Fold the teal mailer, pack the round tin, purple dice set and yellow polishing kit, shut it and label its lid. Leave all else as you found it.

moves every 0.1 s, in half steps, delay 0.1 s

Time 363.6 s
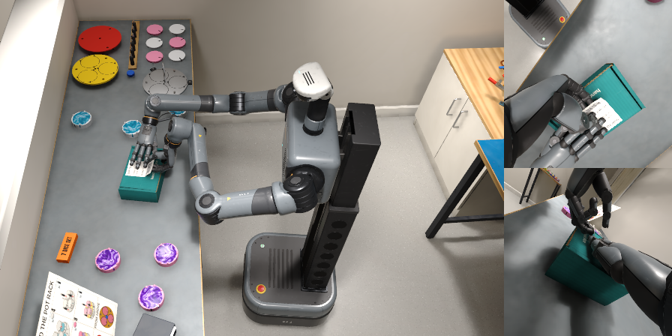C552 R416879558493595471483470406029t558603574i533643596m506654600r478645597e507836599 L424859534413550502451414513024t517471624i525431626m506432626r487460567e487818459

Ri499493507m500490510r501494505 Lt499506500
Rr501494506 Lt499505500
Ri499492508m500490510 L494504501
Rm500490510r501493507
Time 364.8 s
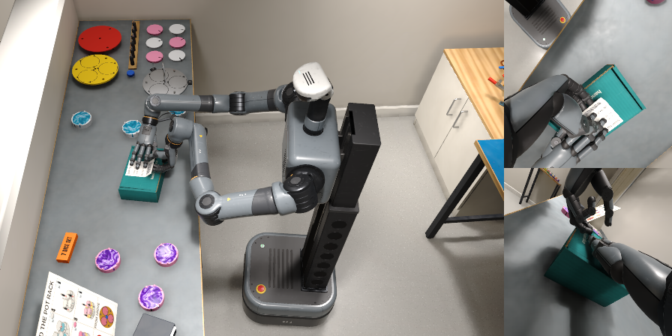C552 R416878558493595471483470406028t558603574i533642597m506653601r478643598e507836599 L426859534413550502451414513032t515480624i525432626m506433626r487460567e487818458

Ri499494507r501494507 L513502499
hold
Ri499495506r501495507
Rr501495505 L496502501
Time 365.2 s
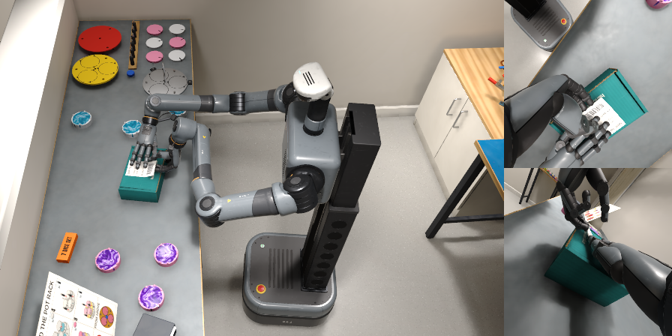C552 R416878558493595471483470406028t558603574i533642598m506653601r478643598e507836599 L429858533413550502451414513032t515480624i525432626m506433626r487460567e487818457

Ri499495505r501496505
Ri499495505r501494507
Ri499496505r501495506 L498502500
R501514504i499495505r501491509 L514492495
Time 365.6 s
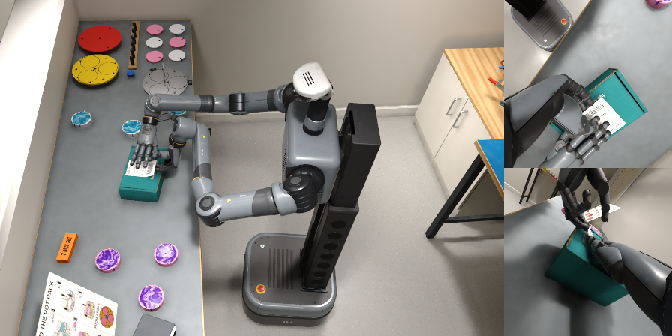C552 R416878558493595471483470406028t558603574i533642597m506653601r478644598e507836599 L429858534413550502451414513032t515480624i525432626m506433626r487460567e487818457

R501500504i499496504r501495504e496488509 L533480489
R501488502i500497503m500490510 L549466477
R503480505i500497503r500498501 L554456464
R509482496i500500499 L552448455500498500500e504488450
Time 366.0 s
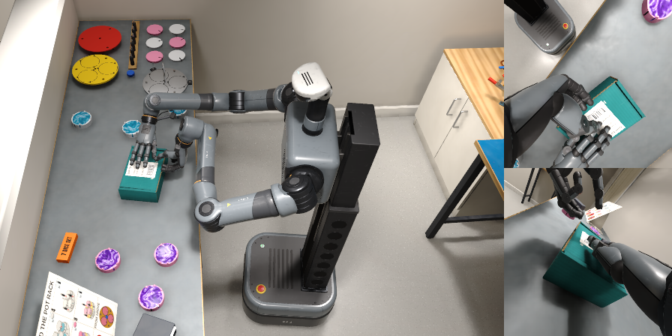C552 R416876558495596474483473405024t558603574i533639601m506649606r479640601e507835600 L437853530413550503451414513032t515480624i525432626m506433626r487460567e487818453

R516490483i500503496m500494505r500503497 L545446449e498456440
R515506481i501504495m500499501r500504496 L528464461e496454456
R509520490i500503497m500501500 L510486482
R503530497m500502499r500502498
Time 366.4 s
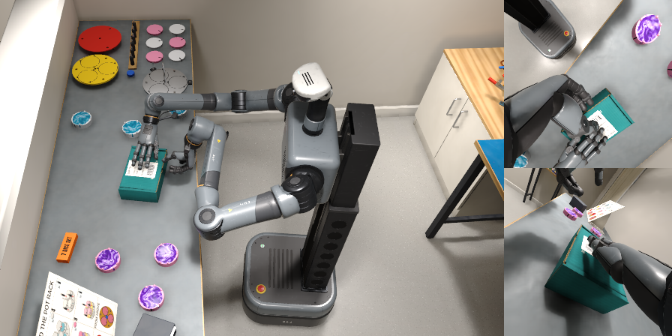C552 R419875556495597476482475405024t558603574i533641597m506645609r478643598e509836602 L445844521413549502451414513032t515480624i525432626m506433626r487460567e487812442

R500532500m500502498
R500526500m500500499
Rm500496504
R499506496
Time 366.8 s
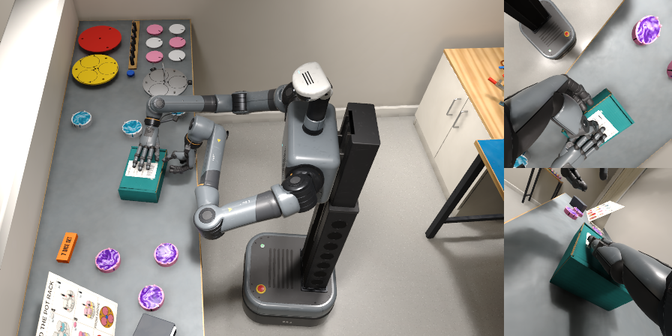C552 R419878556494596474483473405029t558603574i533643596m506654599r478645595e510837601 L445844521413550502451414513032t515480624i525432626m506433626r487460567e487812441

R501494496
R499484498m500495506r500499502
R500480500
R510480511
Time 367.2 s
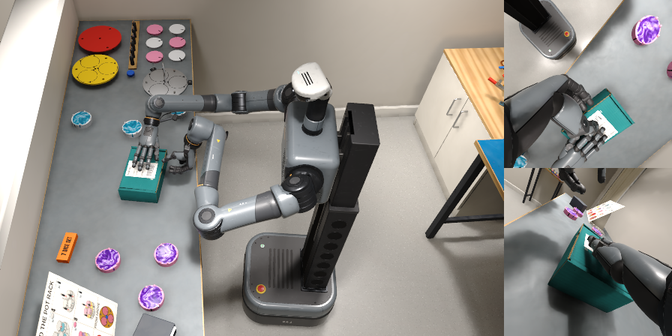C552 R419876556495597475482475405027t558603574i533642596m506651604r478645597e510837602 L445844521413550502451414513032t515480624i525432626m506433626r487460567e487812441

R521486524m500501499
R523502526m500503496r500500499
R514520518m500503496
R506528508r500500499
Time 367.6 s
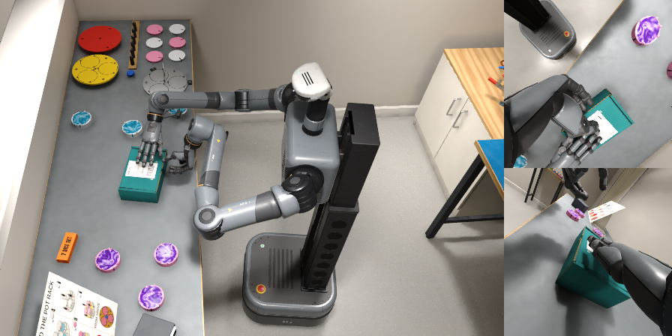C552 R423875560495597476483476405027t558603574i533642596m506651603r478644598e513838605 L445844521413550502451414513032t515480624i525432626m506433626r487460567e487812441

R502528500m500501499
R500520500m500499501r500500501
R500514500m500499502r500499502
R500504500
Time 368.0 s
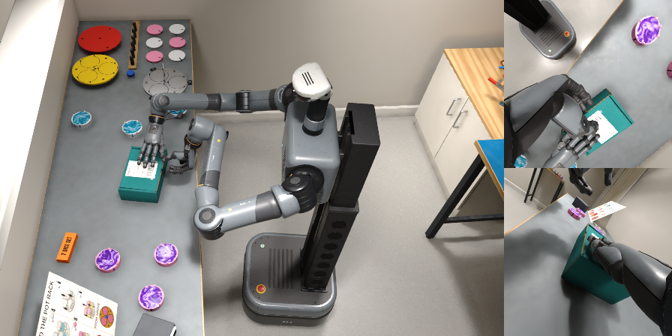C552 R423878560495597475483474405030t558603574i533644595m506655598r478646595e514839605 L445844521413550502451414513032t515480624i525432626m506433626r487460567e487812441

R500492498m500497504r500499501
R500482498i500499502r500499502
R500476498m500497503r500498502
R508480492r500499501
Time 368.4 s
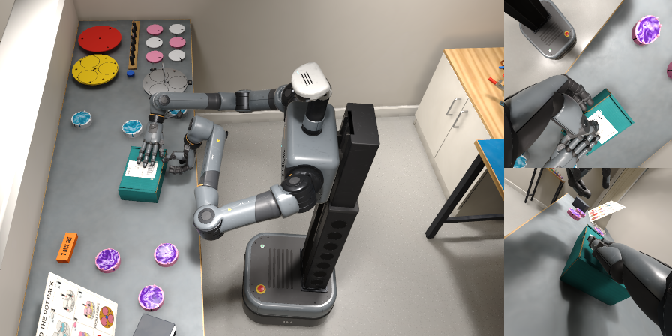C552 R423875560495597476483475405028t558603574i533643597m506652602r478645597e514838606 L445844521413550502451414513032t515480624i525432626m506433626r487460567e487812441

R517488479m500500499
R517504479i500500499m500501499
R511520488
R503528495i500500499
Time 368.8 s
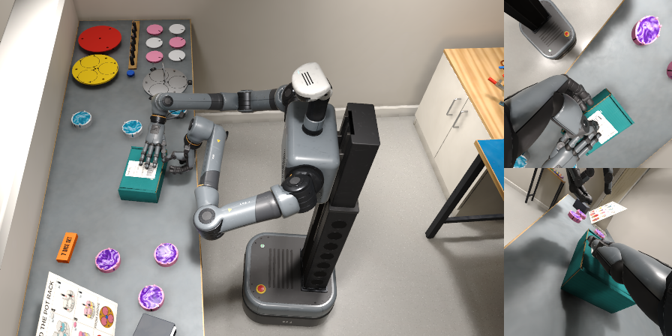C552 R426875557496597476483476405028t558603574i533642597m506653601r478644597e516840606 L445844521413550502451414513032t515480624i525432626m506433626r487460567e487812441

R500528498
R500518500
R502514500i500499501
Rm500497504
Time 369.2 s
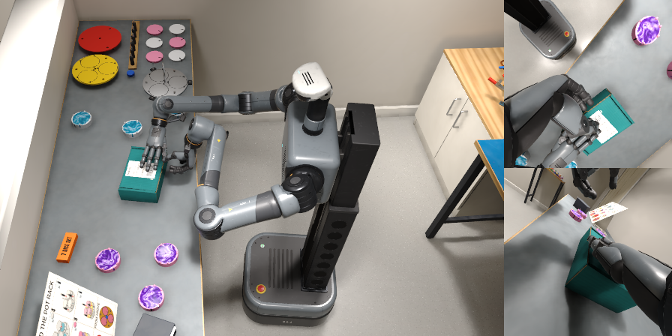C552 R426878557495597475483474405030t558603574i533643595m506655598r478646595e516841606 L445844521413550502451414513032t515480624i525432626m506433626r487460567e487812441

Ri500499502m500496505r500498503
Rr500497503
Rm500495506r500496504
hold
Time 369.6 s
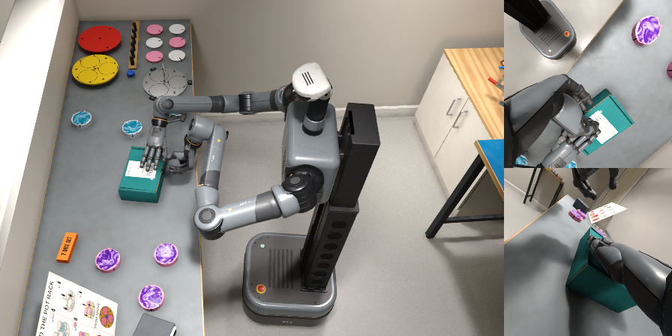C552 R426879557494596474483473405030t558603574i533644595m506655598r478646595e517842606 L445844521413550502451414513032t515480624i525432626m506433626r487460567e487812441

Ri500498502m500494506
Rm500494507 L500500500
Ri500498502m500494507r500497504 L502498500
Rm500494507r500496504
Rm500493507
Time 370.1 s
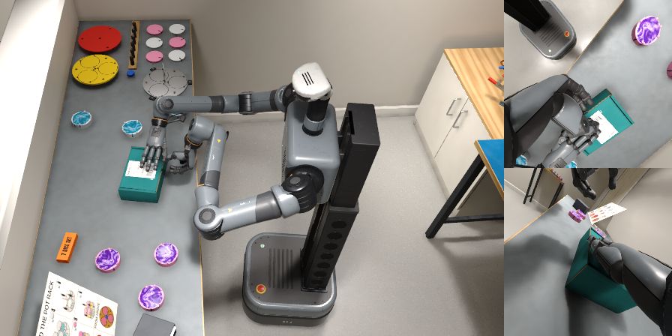C552 R426878556494596474483473405029t558603574i533643596m506655599r478645596e517842606 L445843521413550502451414513032t515480624i525432626m506433626r487460567e487812441

Rm500493508r500496504
Ri500499502r501496505
R501504502r500497504 L498492491t501498500i500496499m500495498e500488492
R503484505m500493508r501496505 L496472466t501504500i501490499m500489498e503460464
